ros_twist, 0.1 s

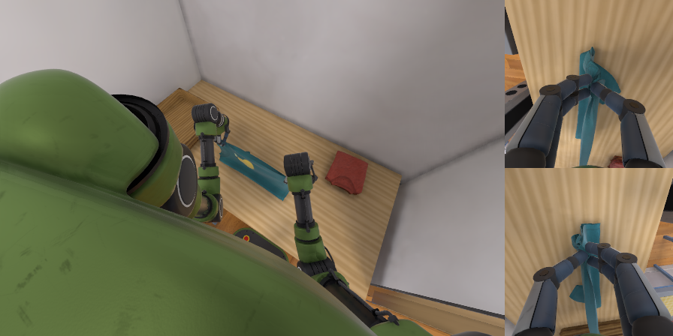R 423 56 155, -9 0 -100, -100 1 9, 0, tips 0 -10 145, 12 3 146, -12 3 146. L 426 435 156, -10 1 -100, 100 -1 -10, 0, tips 0 11 145, 12 -4 146, -12 -4 146. Base. Camera 86 36 857, 38 25 -89, 55 -84 0

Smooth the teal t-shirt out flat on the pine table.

right_twist: {linear: {x: -0.062, y: 0.000, z: 0.058}, angular: {x: -0.03, y: -0.11, z: 0.00}}
right_gripper: {position: 0.000}
right_thumb: {thumb_x: 0.000, thumb_y: 0.000, thumb_z: 0.000}
right_index: {index_x: 0.000, index_y: 0.000, index_z: 0.000}
right_middle: {middle_x: 0.000, middle_y: 0.000, middle_z: 0.000}
left_twist: {linear: {x: -0.064, y: -0.004, z: 0.065}, angular: {x: 0.01, y: -0.11, z: -0.01}}
left_gripper: {position: 0.000}
left_thumb: {thumb_x: 0.000, thumb_y: 0.000, thumb_z: 0.000}
left_index: {index_x: 0.000, index_y: 0.000, index_z: 0.000}
left_middle: {middle_x: 0.000, middle_y: 0.000, middle_z: 0.000}
cmd_vel: {linear: {x: 0.000, y: 0.000}, angular: {z: 0.00}}
